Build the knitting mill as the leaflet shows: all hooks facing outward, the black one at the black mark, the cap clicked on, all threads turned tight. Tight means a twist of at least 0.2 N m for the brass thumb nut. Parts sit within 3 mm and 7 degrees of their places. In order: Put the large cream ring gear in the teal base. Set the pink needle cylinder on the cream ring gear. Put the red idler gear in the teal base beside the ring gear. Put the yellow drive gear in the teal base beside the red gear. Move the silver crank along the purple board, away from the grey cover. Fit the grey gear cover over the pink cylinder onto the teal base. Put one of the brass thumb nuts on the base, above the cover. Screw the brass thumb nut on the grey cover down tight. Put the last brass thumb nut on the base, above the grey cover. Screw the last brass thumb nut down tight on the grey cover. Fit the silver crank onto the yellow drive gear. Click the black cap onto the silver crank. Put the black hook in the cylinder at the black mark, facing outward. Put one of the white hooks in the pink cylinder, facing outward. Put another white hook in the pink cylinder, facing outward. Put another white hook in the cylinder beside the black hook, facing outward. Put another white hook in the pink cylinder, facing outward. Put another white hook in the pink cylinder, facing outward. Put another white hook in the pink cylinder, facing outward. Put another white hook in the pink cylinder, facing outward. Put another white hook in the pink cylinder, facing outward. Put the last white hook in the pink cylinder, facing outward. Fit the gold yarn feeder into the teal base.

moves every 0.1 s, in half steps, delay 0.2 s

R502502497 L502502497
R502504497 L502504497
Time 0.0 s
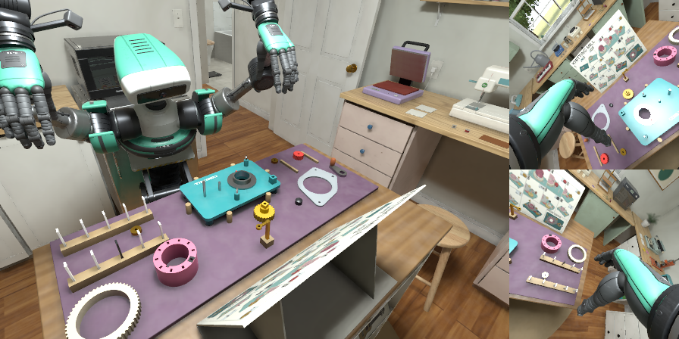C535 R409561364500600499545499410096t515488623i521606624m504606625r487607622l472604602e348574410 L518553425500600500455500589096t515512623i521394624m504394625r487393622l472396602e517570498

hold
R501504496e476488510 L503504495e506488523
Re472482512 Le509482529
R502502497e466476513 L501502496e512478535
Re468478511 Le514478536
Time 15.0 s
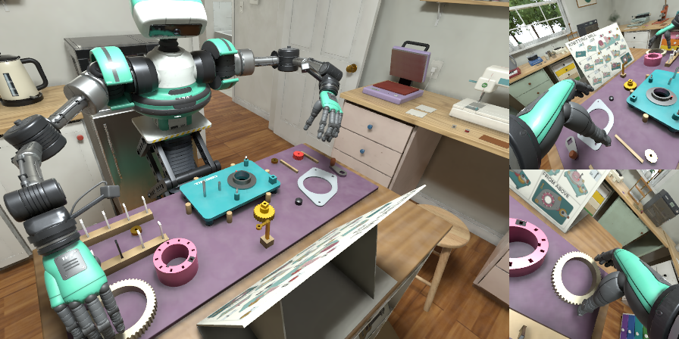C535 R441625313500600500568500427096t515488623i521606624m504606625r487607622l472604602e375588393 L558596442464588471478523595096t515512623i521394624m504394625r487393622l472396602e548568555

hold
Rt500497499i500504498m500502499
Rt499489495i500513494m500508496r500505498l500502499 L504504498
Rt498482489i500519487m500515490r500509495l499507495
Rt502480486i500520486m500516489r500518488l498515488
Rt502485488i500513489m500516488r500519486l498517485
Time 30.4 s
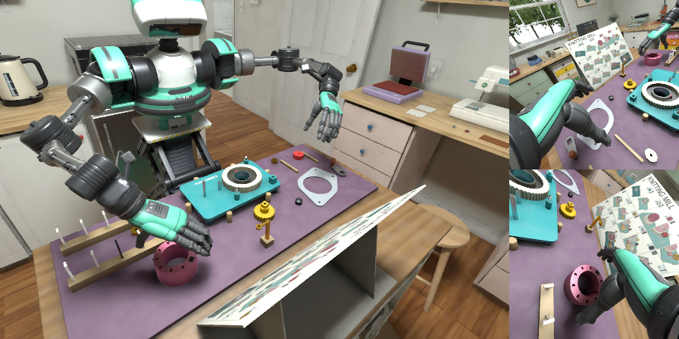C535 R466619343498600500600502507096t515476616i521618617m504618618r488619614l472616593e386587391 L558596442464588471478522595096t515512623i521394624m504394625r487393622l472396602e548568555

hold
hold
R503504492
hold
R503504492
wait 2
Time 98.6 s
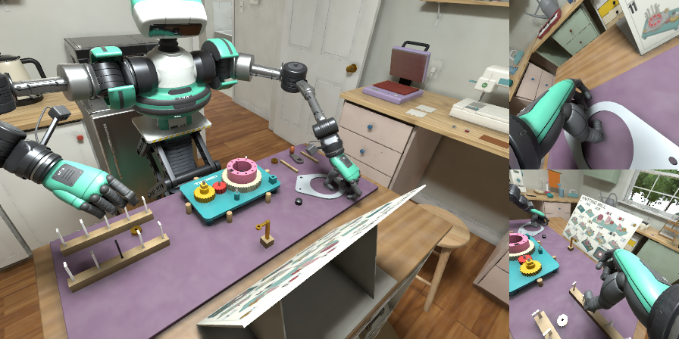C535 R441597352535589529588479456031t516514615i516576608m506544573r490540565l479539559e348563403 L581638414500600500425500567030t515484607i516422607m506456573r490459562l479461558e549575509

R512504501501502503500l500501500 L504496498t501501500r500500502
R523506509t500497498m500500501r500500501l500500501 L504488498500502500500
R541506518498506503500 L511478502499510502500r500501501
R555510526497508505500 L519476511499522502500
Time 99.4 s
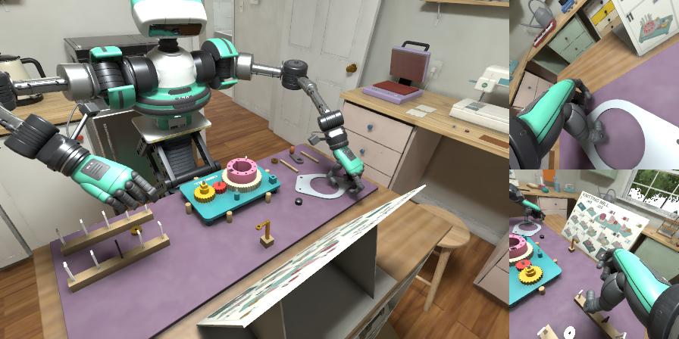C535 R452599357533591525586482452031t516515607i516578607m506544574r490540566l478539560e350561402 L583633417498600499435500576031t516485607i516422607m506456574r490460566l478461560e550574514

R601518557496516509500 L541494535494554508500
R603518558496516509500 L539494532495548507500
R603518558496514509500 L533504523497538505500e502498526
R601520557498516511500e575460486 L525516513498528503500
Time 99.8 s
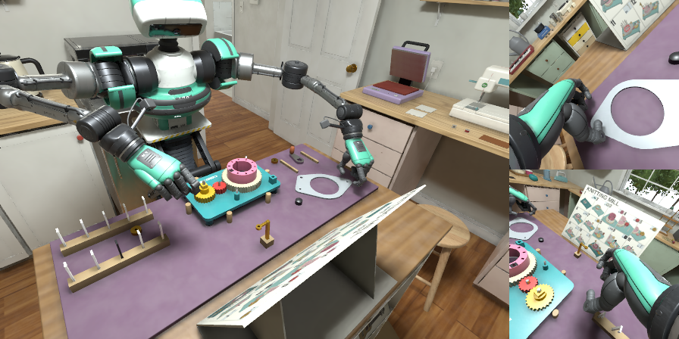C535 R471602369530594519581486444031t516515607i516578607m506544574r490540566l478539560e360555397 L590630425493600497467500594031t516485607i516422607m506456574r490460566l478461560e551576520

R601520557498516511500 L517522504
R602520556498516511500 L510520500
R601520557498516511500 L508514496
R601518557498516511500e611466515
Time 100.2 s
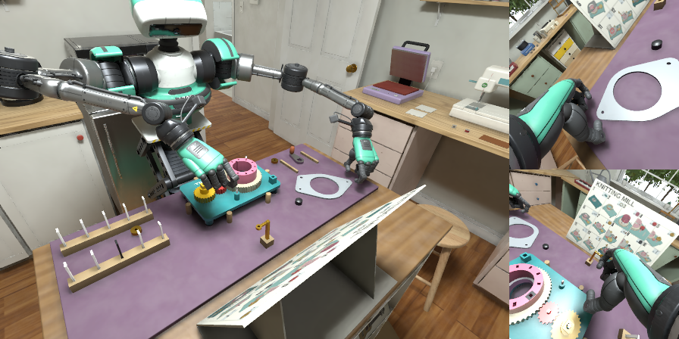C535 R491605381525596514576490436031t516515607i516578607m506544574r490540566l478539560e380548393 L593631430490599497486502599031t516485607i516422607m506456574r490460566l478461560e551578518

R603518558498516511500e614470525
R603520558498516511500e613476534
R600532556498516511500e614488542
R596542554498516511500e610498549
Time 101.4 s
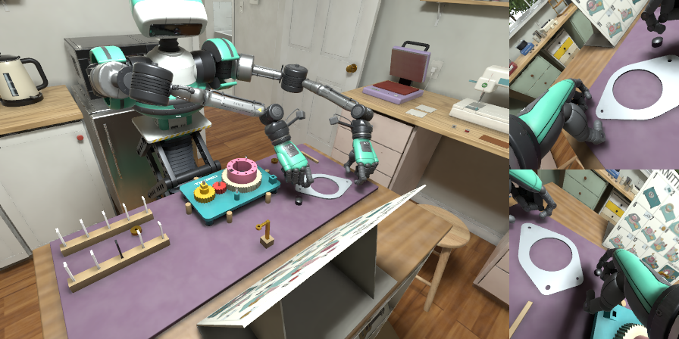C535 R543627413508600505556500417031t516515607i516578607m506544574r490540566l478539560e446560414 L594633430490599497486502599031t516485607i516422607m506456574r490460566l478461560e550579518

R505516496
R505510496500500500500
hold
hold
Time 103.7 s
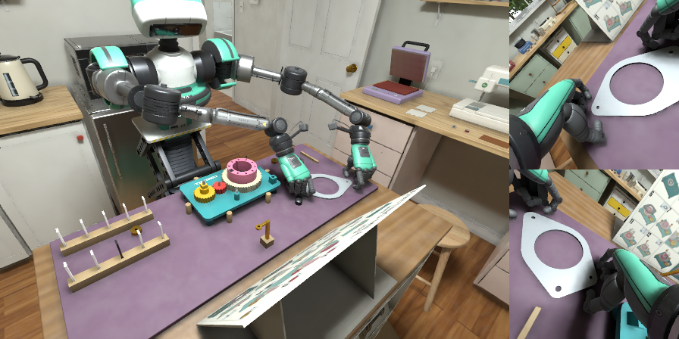C535 R546638414507600505556500417031t516515607i516578607m506544574r490540566l478539560e448572416 L594638430490599497486502599031t516485607i516422607m506456574r490460566l478461560e550581517

R512508501 L500512493
Rt501500500 Lt501500500
Lt501500500
Rt502500500
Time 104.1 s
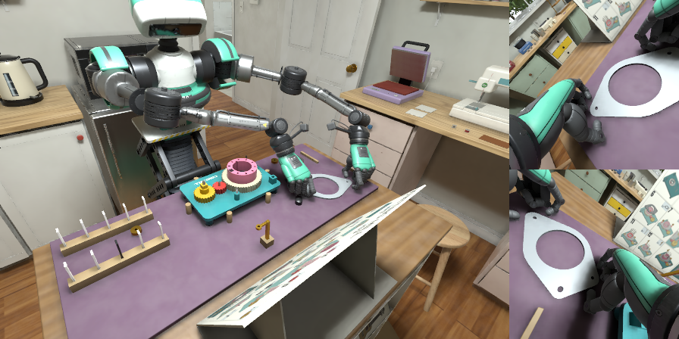C535 R547638415507600505556500417031t515516607i516578607m506544574r490540566l478539560e449574417 L593638430490599497486502599030t515484607i516422607m506456574r490460566l478461560e550581518

hold
Rt502505499i501495500 Lt502495499i501506500
Rt501511499i501489500 Lt502489499i501511500
Rt501512499i501488500 Lt502488500i501512501
Rt499500500i500501500r500500499l500500499 Lt501490500i501512500
Rt501500500i500501499m500500497r500500497l501500497 Lt500501500i500501499
Rt501499499 Lt500499498i501503497m500500498r500499498l500500498
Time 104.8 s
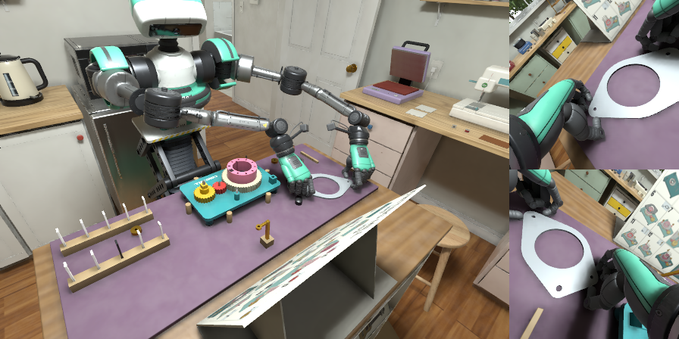C535 R547638414508600505556500417021t516522607i517572608m506544574r490540566l478539560e449574417 L593638430490599497486501599021t516479606i517428608m506456574r490460566l478461560e550581518

Rt502504499i500496499m500500497r500500497 Lm500500497r500500497l501500497
Rt503504499m500500497r500500497l500500497 Lt501497499i501505498m500500497
Rm500500497r500500497 Lm500500497r500500497l501499497
Rm500500497r500500497 Lm500500497r500500497
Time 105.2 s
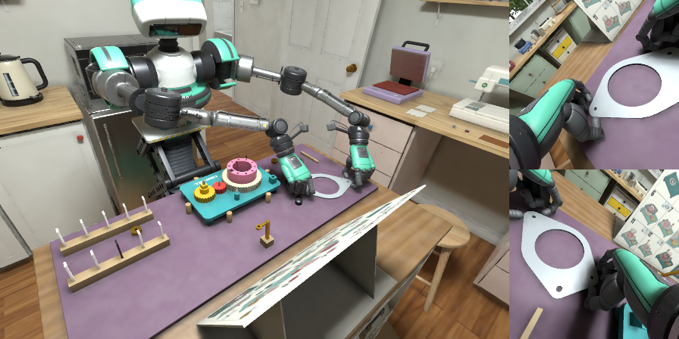C535 R547638415507600505556500417022t515521606i517573607m506544571r490540563l479539557e449574416 L593638430490599497486502599021t516479606i517430607m506456572r490460564l478461558e550581518

Rm500500497r500500497l500501498 Lm500500497l500500498
R508502498m500500497r500501498 L506506495m500500497r500499497l500500498
R508494498 L505496493
R507482497m500501498r500501499l500501499e485486483 L501484496m500500497l500499498
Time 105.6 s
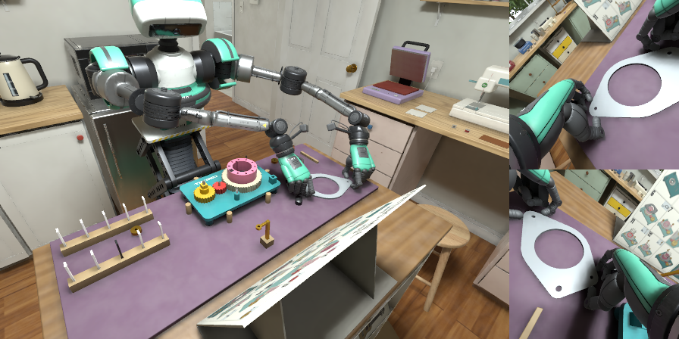C535 R546638414507600505556500417022t515521606i517572607m506544568r490540560l479539554e449574416 L593638430490599497486502599020t516478606i517429607m506456569r490460561l479460555e550581518

R496464492501494498500e470490465 L487466498500494500500
R483450486501486498500e456490451 L469452503502488501500m500499498r500499499
R473442479500480500500t502504499r499501499e448478445 L453444504499482502500
R468444476502478501500 L445444506499480502500
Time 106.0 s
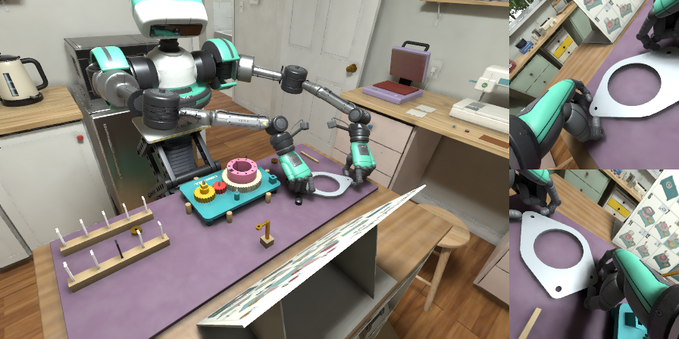C535 R546635414507600505557500418022t516521606i517571607m506545565r490541558l478541553e447575414 L592635431490599497485501599020t516478606i517430608m506456565r490459558l478459553e551579520

R466446475502474501500 L439448507499476502500
R465448473501472498500 L435450506502474501500
R459456475501470498500 L427458508502472501500
R454464471502468501500 L417464508502470501500
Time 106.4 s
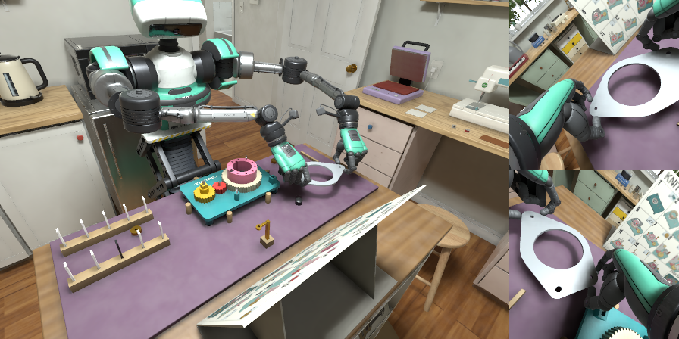C535 R539624410506600506568500427022t516521607i517571607m506545565r490542558l478541553e437572405 L582624432491599495471502596020t516478606i517430608m506455564r490458558l478459553e552573532

R454468471502466501500 L412470508499468502500
R456468472500466500500e424476465 L412470508499468502500
R458470473501464498500t503504499 L411472507502468501500
R458474473503464499500 L406476506502466501500
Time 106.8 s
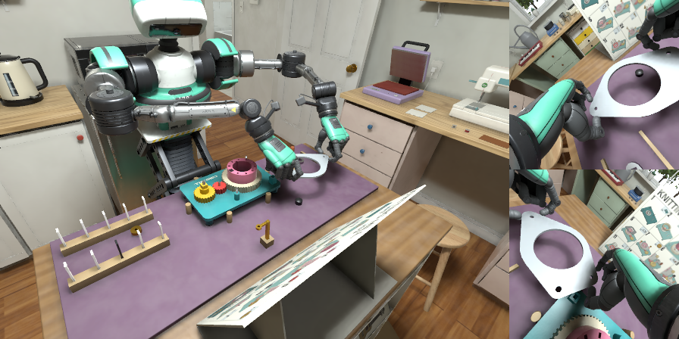C535 R529616404505600508582501443022t516522607i517571607m506545565r490542558l478541553e424570397 L567616435492599493451502587020t516478607i517430608m506455564r490458558l478459553e551570540

R455486474502464501500 L402486505502466501500
R456494475502462501500 L400494504502466501500
R455498477500462500500 L398498503502466501500e502482470
R457500478503462499500 L398500500500464500500e503480453
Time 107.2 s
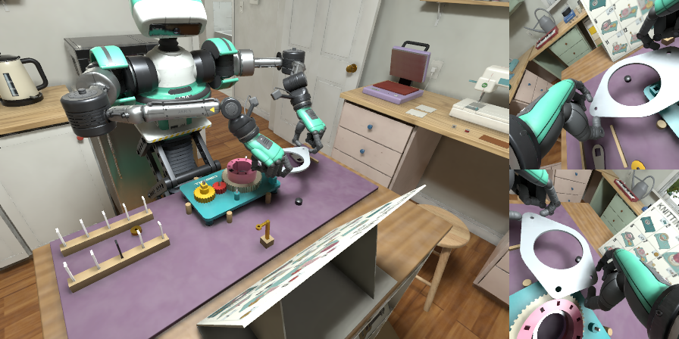C535 R519611399503600509593501464022t516522607i517571607m506545565r490542558l478541553e413569392 L550611437493599492432502573020t516478607i517430608m506455564r490458558l478459553e551568540

R458500481503462499500 L396500499500464500500e501480435
R459502482502462501500 L395504498500464500500e498482418
R460502485500462500500 L396502496500464500500
R460506487502464501500 L400504494500466500500
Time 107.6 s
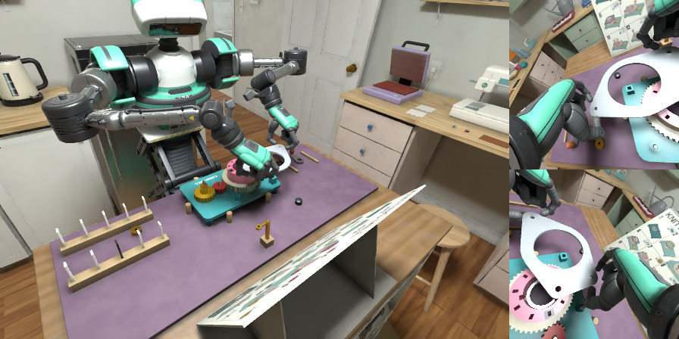C535 R509611394500600510599501489022t516521607i517571607m506545565r490542558l478541553e404572390 L530611438495599490416501554020t516478607i517430608m506455564r490458558l478459553e552566529

R468510490502470501500 L415508493500472500500e476476404
R476514493502476501500 L437512493502478501500e474466424
R489514498 L463516494502486501500e480466452
R497514501500494500500 L483514496e485476475
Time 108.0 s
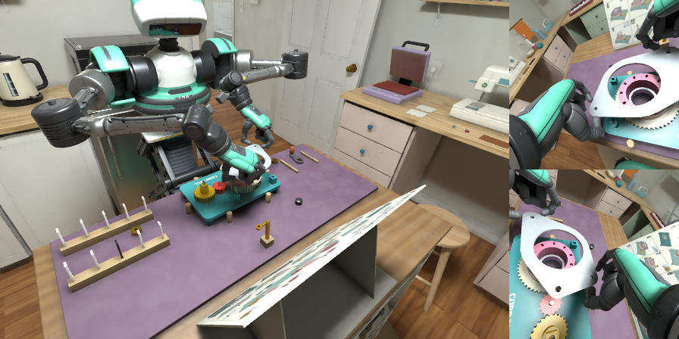C535 R500612391498599510599501512022t516521607i517571607m506545565r490542558l478541553e398575389 L510611438498599489406502533020t516478607i517430608m506455564r490458558l478459553e549564510

R503514502 L495514497500498500500e494480491
R503510502502498501500e479488498 Le497476498
hold
L500500493
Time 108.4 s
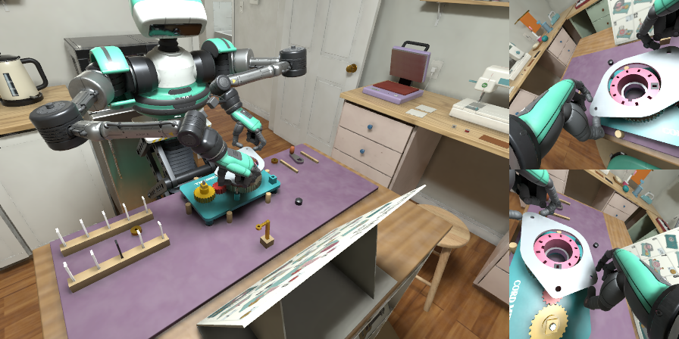C535 R498614391497600510598501519022t516521607i517571607m506545565r490542558l478541553e397576389 L505614438498599490404501527020t516478607i517430608m506455564r490458558l478459553e546560503

R504502501
hold
hold
hold
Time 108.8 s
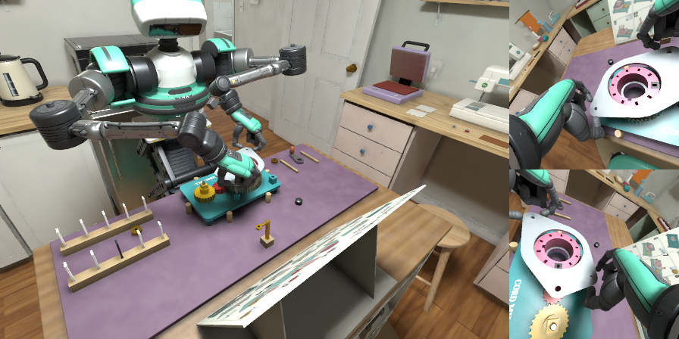C535 R498615391497599510598501519021t516522607i517571607m506545565r490542558l478541553e397576389 L505614438498599490404501527020t516478607i517430608m506455564r490458558l478459553e546558503

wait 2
R503504502 L499504494501500503500
R503508502501498503500 L498506496
R503512502 L498510496
R503512502 L501512496
R504514501 L501512496
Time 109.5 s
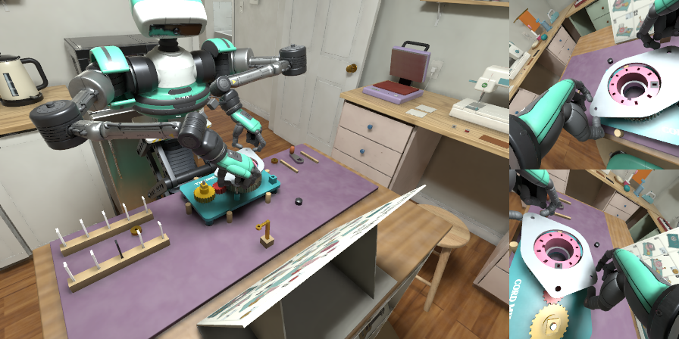C535 R498615391496599510598502519021t516522607i517571607m506545565r490542558l478541553e397576389 L505615438497599490404500526020t516478607i517430608m506455564r490458558l478459553e546559503

R504514501 L501512496
R504514501 L499512494
R504512501 L500514493
R503510499 L500510493
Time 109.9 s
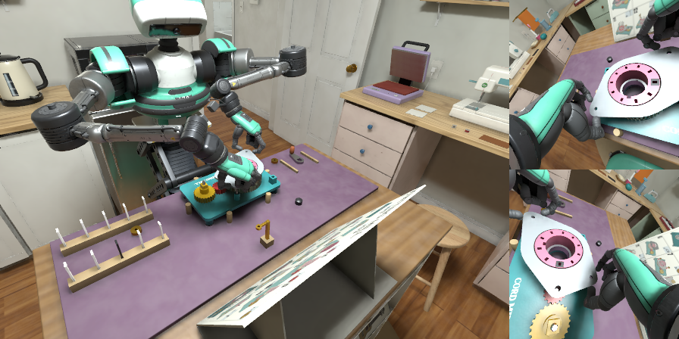C535 R498618391496599510598502520021t516522607i517571607m506545565r490542558l478541553e397577389 L505617439497599490404500526020t516478606i517430608m506455564r490458558l478459553e546560503

R504508501 L502508494
R504508501 L501506496
L501506496
R504508501 L499506494
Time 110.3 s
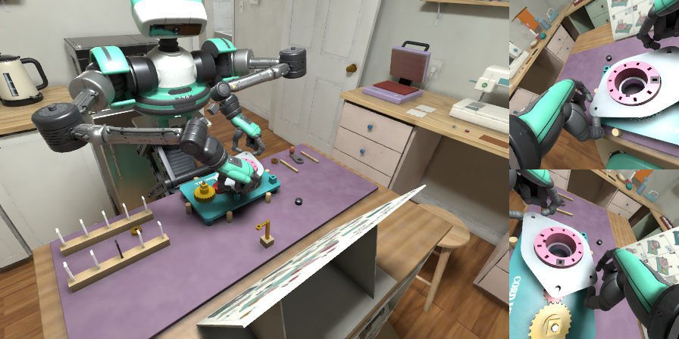C535 R498619391496599510598502520021t516522607i517571607m506545565r490542558l478541553e397577389 L505619438497599490404500527020t516478607i517430608m506455564r490458558l478459553e546561503

R504508501 L499508494
hold
hold
Ri500499500
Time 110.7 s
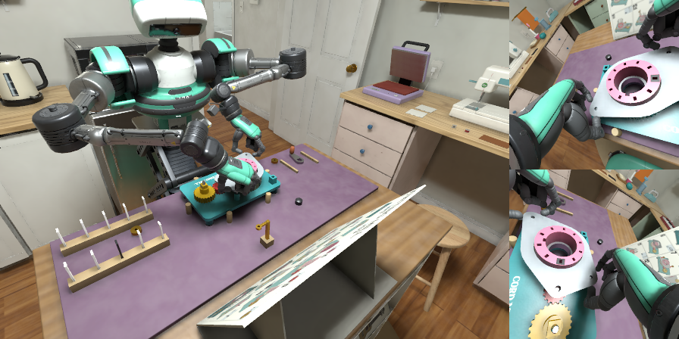C535 R498621391496599510598502520021t516522607i517571607m506545565r490542558l478541553e397578389 L505620439497599490404500526020t516478607i517430608m506455564r490458558l478459553e546561502

hold
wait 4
R503506499 L502506494
R503510499 L502510494
R504516501 L501516496
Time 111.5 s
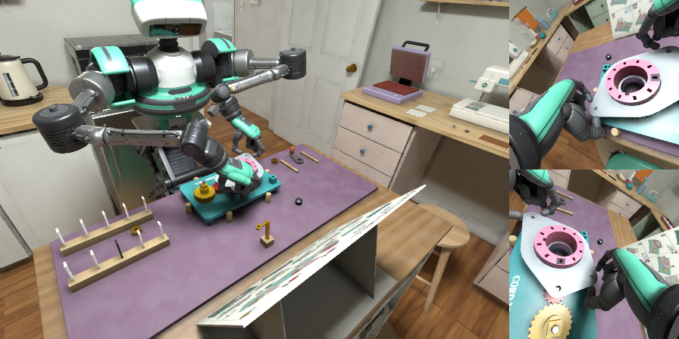C535 R498621391496599510598502520021t516522607i517571607m506545565r490542558l478541553e397578389 L505620439497599490404500526020t516478606i517430608m506455564r490458558l478459553e546561502

R504516501500500500500 L499516494
R504514501 L499514494
R504510501 L499510494
R504508501
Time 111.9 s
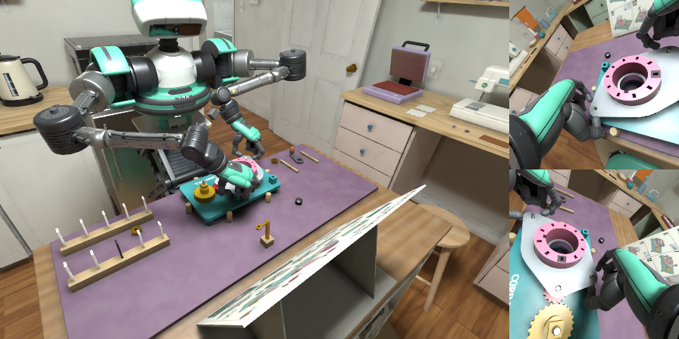C535 R498623391496599510598502520021t516522607i517571608m506545565r490542558l478541553e397579389 L505623439497599490404500527020t516478606i517430608m506455564r490458558l478459553e546562502

hold
hold
R504502498t502503499 L502504497i500504499
Rt501501500i500499500 L501504498t500499500i500501500
R505502493t500499500i500501500 L502504501t500501500i500499500
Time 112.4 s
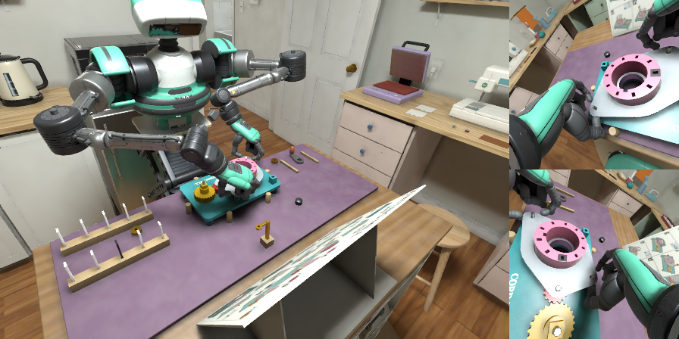C535 R498624391496599510598502520021t516522607i517571608m506545565r490542558l478541553e397579389 L505624439497599490404500526020t516478606i517430608m506455564r490458558l478459553e546563502

R506502492t500498500i500502500 L503502502t500502500i500498500
Rt499497500i499503500 Lt500503500i500497500
Rt499494501i499506500m500499504r500500502l501499502 L501502498t499506501i499494500m500501503r500500502l500500502
Rm500500506l500499504 Li499494500m500501506r500501504l500500503
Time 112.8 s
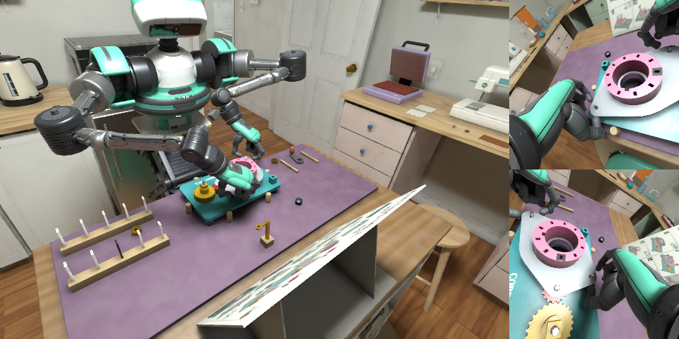C535 R498624390496599510598502520023t516521607i517572608m506545565r490542558l478541553e397580390 L505624439497599490404500527022t516479606i517428608m506455564r490458558l478459553e546563503

Rt500497500m500500506r500499506 Li499495500m500501507l500501503
Rm500500505l500500503 L501504498m500500506r500500504l500500503
Ri500501500m500499504r500499505 Lm500500504r500499503
Rl500500502 Lr500500502l500500502
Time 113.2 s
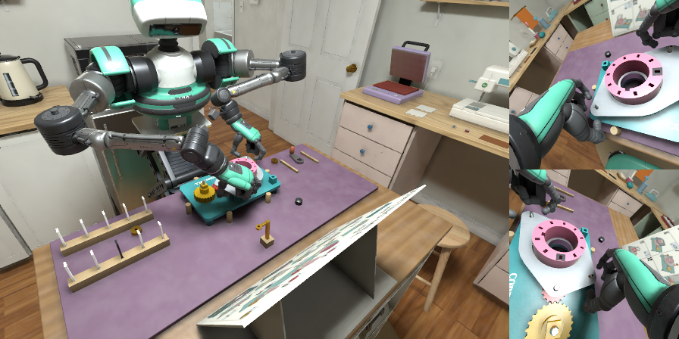C535 R498624390496599510598502520030t516516607i516578608m506544571r490541562l478540556e398579390 L505623439497599490404500527030t515484607i516422608m506457571r490459562l478460556e547563503

Lr500500502
Rr500500501 Lm500500501
R502504494l501500501 L501504496r500501501l501500501
Lr500501501
Rl501499501 Ll501501501
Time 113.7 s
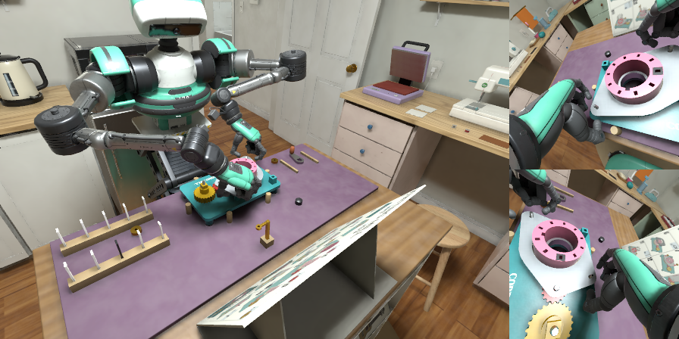C535 R498624390496599510598502520030t516516607i516578608m506543574r490540566l478540558e398579390 L505624439497599490404500527030t515484607i516422608m506457574r490459565l478460558e547563503

R503502495 L499502497
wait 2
R502494497 L502492497l500500501e501480506
R501486496 L508480498498502499500
R488476492 L524472500494512498500
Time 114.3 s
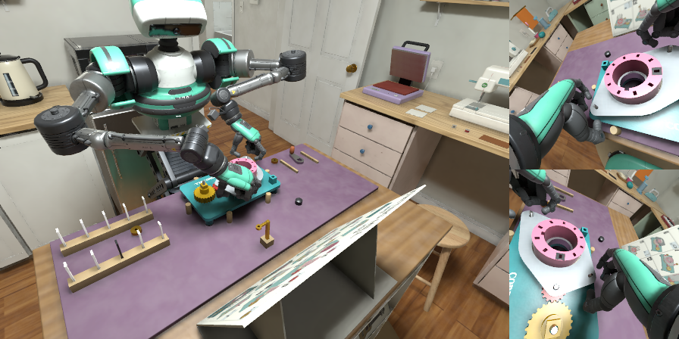C535 R498624390496599510598502520030t516516607i516578608m506543574r490540566l479539560e397580390 L505624439497599490404500527030t515484607i516422608m506457574r490460566l479461559e546563503

R473476486 L545470504491526499500
R456476479 L571466505487542498500
R445482474 L589462505481552499500
R447490475 L600460506477560501500
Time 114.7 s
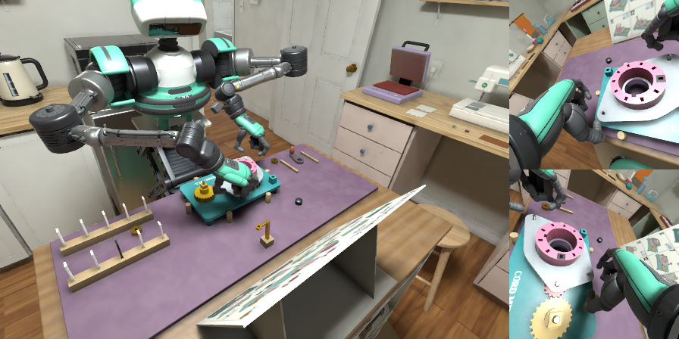C535 R495620389496599510598502520030t516516607i516578608m506543574r490540566l479539560e395578389 L509618440497599487406502535030t515484607i516422608m506457574r490460566l479461560e549560511

R456496479 L606458505476564503500
R472500484e449486504 L608458506478564504500
R483502486e459486503 L606458505478560507500
Re469488503 L601460501478556507500
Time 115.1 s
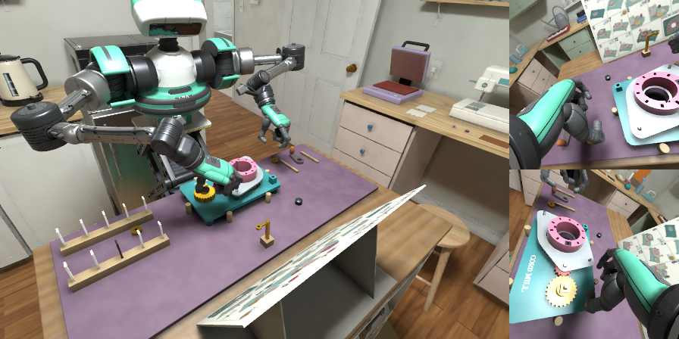C535 R485617385496599510598502520030t516516607i516578608m506543574r490540566l479539560e385577389 L527610441490597476427509567030t515484607i516422608m506457574r490460566l479461560e550564545

L595462500479554510500
R503504495 L583468499483546510500
L572474498486538510500
L552480499491528506500
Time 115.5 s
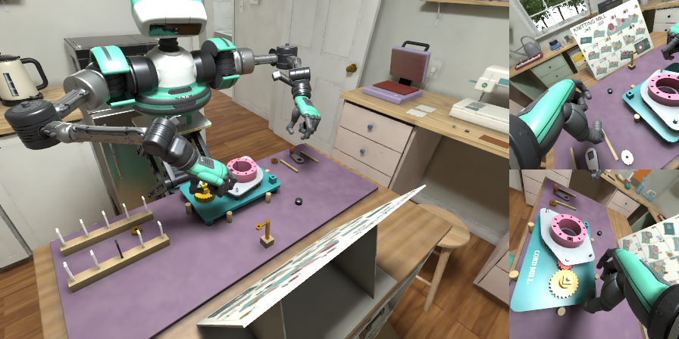C535 R482616384496599510598502520030t516516607i516578608m506543574r490540566l479539560e383576389 L546602442475592470458517589030t515484607i516422608m506457574r490460566l479461560e546567559

L533488498493518503500
L517496497496510502500
hold
R502502497
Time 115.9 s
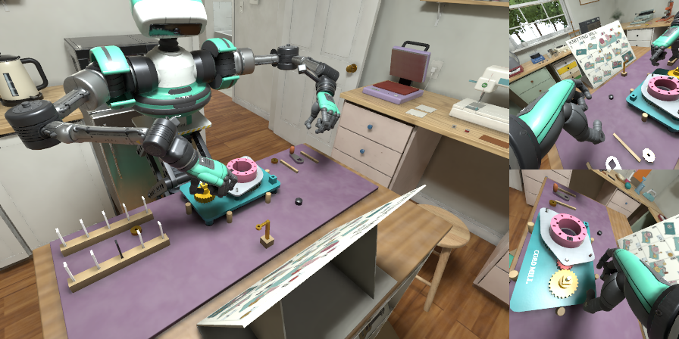C535 R482617384496599510598502520030t516516607i516578608m506543574r490540566l479539560e383576389 L557597443465589470476522594030t515484607i516422608m506457574r490460566l479461560e547567556

L504502498
hold
Ri500500501
Rt501497505i500504507m500500507
Rt502490513i502514515m499505525
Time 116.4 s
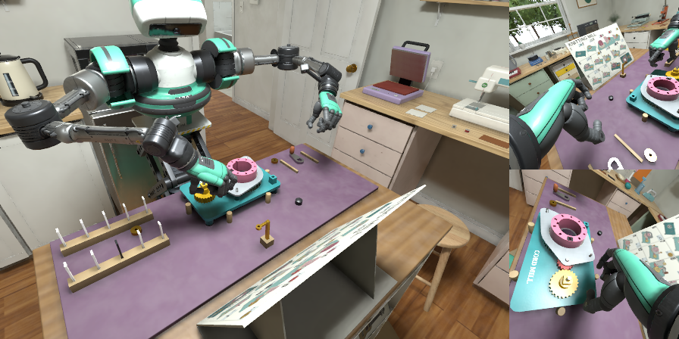C535 R482617384496599510598502520030t516516607i516578608m506543574r490540566l479539560e383576389 L557596443464588470477523595030t515484607i516422608m506457574r490460566l479461560e547567555

Rt501481516i504522515m499530545
Rt499476511i507519510m498552543
Rt499483504m499551527
Rt499491500i504504500m503538507
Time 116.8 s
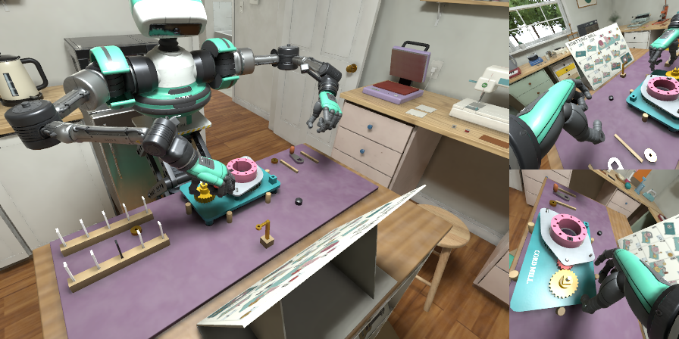C535 R482617384496599510598502520060t517502622i518598624m504557610r490540566l479539560e383576389 L557596443464588470477523595030t515484607i516422608m506457574r490460566l479461560e547567555

Rt499497499i502503499m502518500
hold
Rt499505501i500497501m500500499
R495504494t499511501i500489501m500492499
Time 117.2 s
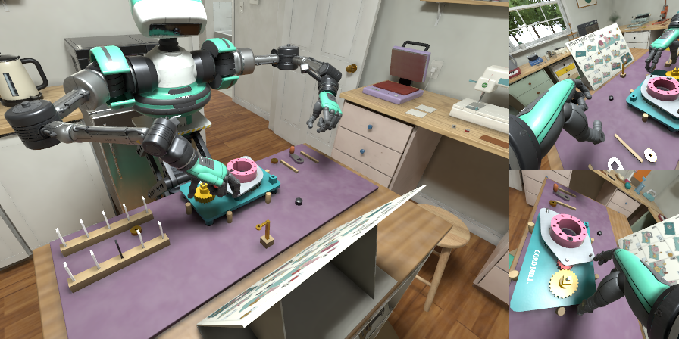C535 R482617384496599510598502520096t516489623i524605624m506605626r490540566l479539560e383576389 L557596443464588470477523595030t515484607i516422608m506457574r490460566l479461560e547567555

R485504490498496499500t500516501i500484501m500488500
R470504484498494499500t500513500m500487500
R454504478498490499500t500512500i500490500m500487501
R436506473496488499500t500512500i500488500m500488500
